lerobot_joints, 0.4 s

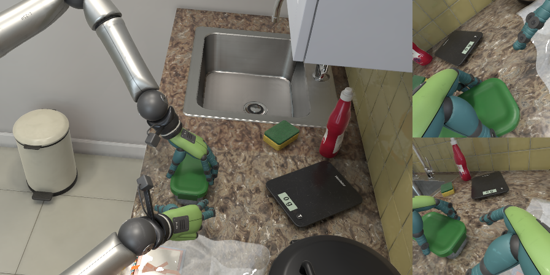R joints 65 17 -69 77 74 -39 51, 623 131 102, -22 73 -65, 96 29 0, 96, tips 15 -12 123, 24 102 126, 6 106 125, -10 40 66, -22 39 59. L joints -59 138 34 100 -114 30 -99, 616 257 70, 0 -12 -99, -100 -8 1, 94, tips 14 8 124, 21 -102 125, 3 -101 126, -13 -101 122, -28 -106 101. Camera 754 -594 1024, -9 72 -69, 98 18 6
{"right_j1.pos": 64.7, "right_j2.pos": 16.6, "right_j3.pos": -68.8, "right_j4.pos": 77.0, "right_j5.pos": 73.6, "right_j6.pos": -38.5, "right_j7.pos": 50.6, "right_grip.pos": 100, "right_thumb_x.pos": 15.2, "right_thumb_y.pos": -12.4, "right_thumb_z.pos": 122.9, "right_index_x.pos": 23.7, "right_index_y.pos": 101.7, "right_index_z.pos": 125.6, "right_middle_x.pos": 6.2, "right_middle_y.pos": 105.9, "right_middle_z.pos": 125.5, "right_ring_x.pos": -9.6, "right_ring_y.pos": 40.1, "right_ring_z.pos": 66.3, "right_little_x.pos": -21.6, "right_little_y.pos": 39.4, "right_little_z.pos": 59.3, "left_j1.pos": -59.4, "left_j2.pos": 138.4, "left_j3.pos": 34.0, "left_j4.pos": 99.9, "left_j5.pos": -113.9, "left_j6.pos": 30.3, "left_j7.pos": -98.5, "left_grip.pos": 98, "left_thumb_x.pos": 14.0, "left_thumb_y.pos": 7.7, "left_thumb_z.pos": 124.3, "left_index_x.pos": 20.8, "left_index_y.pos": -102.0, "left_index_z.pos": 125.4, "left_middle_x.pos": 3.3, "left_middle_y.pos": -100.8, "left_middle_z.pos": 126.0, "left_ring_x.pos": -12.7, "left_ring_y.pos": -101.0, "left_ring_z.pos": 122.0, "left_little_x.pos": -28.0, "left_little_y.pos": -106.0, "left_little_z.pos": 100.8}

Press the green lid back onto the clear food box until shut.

{"right_j1.pos": 64.7, "right_j2.pos": 16.6, "right_j3.pos": -68.8, "right_j4.pos": 77.0, "right_j5.pos": 73.7, "right_j6.pos": -38.5, "right_j7.pos": 50.6, "right_grip.pos": 100, "right_thumb_x.pos": 15.3, "right_thumb_y.pos": -12.5, "right_thumb_z.pos": 123.2, "right_index_x.pos": 24.0, "right_index_y.pos": 105.5, "right_index_z.pos": 124.4, "right_middle_x.pos": 6.1, "right_middle_y.pos": 105.7, "right_middle_z.pos": 125.3, "right_ring_x.pos": -9.6, "right_ring_y.pos": 40.1, "right_ring_z.pos": 66.4, "right_little_x.pos": -21.5, "right_little_y.pos": 39.4, "right_little_z.pos": 59.2, "left_j1.pos": -60.0, "left_j2.pos": 138.5, "left_j3.pos": 34.1, "left_j4.pos": 99.9, "left_j5.pos": -114.8, "left_j6.pos": 30.3, "left_j7.pos": -97.8, "left_grip.pos": 100, "left_thumb_x.pos": 15.4, "left_thumb_y.pos": 8.8, "left_thumb_z.pos": 123.9, "left_index_x.pos": 20.9, "left_index_y.pos": -103.2, "left_index_z.pos": 125.3, "left_middle_x.pos": 3.4, "left_middle_y.pos": -101.9, "left_middle_z.pos": 126.0, "left_ring_x.pos": -12.6, "left_ring_y.pos": -101.2, "left_ring_z.pos": 122.9, "left_little_x.pos": -28.0, "left_little_y.pos": -108.0, "left_little_z.pos": 99.8}
